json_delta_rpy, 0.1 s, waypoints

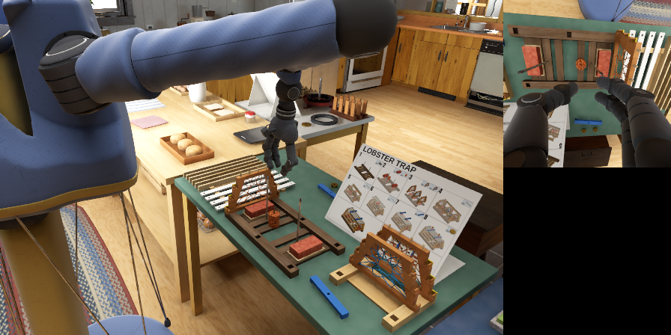R 621 -131 1012, -2 9 -100, -17 98 9, 30, tips 0 -27 176, 15 25 178, -15 25 178. Camera 95 -1127 1575, 35 82 -45, 92 -39 1

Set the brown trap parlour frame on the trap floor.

{"arm": {"position": {"x": 12.0, "y": -35.5, "z": -2.0}, "rotation": {"roll": -0.9, "pitch": 0.2, "yaw": 0.0}, "thumb": {"thumb_x": 0.0, "thumb_y": 0.7, "thumb_z": 0.0}, "index": {"index_x": 0.0, "index_y": 0.1, "index_z": -0.1}, "middle": {"middle_x": 0.0, "middle_y": -0.8, "middle_z": -0.1}}}
